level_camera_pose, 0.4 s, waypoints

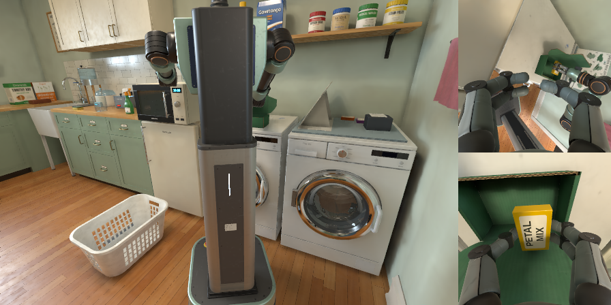R 116 223 1491, 9 98 19, -91 0 42, 47, tips 0 -33 146, 12 31 147, -12 31 146. L -230 16 1518, 59 77 24, 80 -60 -6, 16, tips 0 17 130, 12 -16 130, -12 -16 131. Base. Camera 1195, -1 35 94, 100 3 0
R529556623509598519409500542047t500500500i500500500m500500500 L442504629559577524580440494016t500500500i500500500m500500500 B500500500

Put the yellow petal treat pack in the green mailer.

R529568622509598519409500542032t500510498i500492498m500492498
